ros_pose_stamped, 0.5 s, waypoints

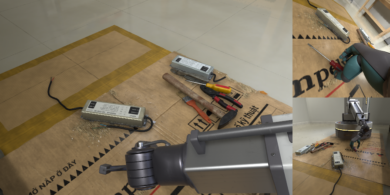R 581 189 44, 2 1 -100, 62 -79 0, 45, tips 15 18 122, 21 78 123, 4 78 123, -12 78 119, -28 80 107. Camera 325 434 655, 51 -53 -68, -72 -69 0
pose: {position: {x: 0.5810, y: 0.1893, z: 0.0443}, orientation: {x: -0.946, y: -0.325, z: -0.014, w: 0.003}}
gripper: {position: 0.0454}
thumb: {thumb_x: 0.0154, thumb_y: 0.0176, thumb_z: 0.1218}
index: {index_x: 0.0208, index_y: 0.0779, index_z: 0.1230}
middle: {middle_x: 0.0039, middle_y: 0.0779, middle_z: 0.1229}
ring: {ring_x: -0.0122, ring_y: 0.0784, ring_z: 0.1192}
little: {little_x: -0.0280, little_y: 0.0803, little_z: 0.1067}

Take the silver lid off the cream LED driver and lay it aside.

pose: {position: {x: 0.5816, y: 0.1887, z: 0.1049}, orientation: {x: -0.945, y: -0.325, z: -0.014, w: 0.003}}
gripper: {position: 0.0457}
thumb: {thumb_x: 0.0155, thumb_y: 0.0173, thumb_z: 0.1218}
index: {index_x: 0.0207, index_y: 0.0778, index_z: 0.1230}
middle: {middle_x: 0.0039, middle_y: 0.0780, middle_z: 0.1228}
ring: {ring_x: -0.0121, ring_y: 0.0786, ring_z: 0.1192}
little: {little_x: -0.0281, little_y: 0.0804, little_z: 0.1065}
